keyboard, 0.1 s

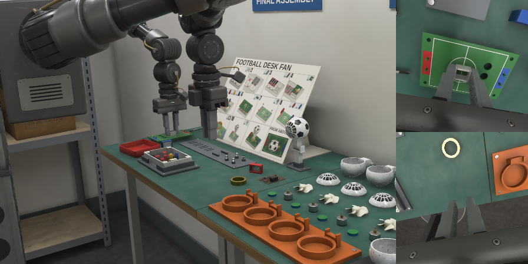R 9 318 1184, 0 100 0, 50 0 -87, 16. L -121 439 1710, 0 100 0, -87 0 -49, 23. Base. Camera 469, -2 25 97, 100 6 0

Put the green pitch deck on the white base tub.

L> r15 s9 q3 x6
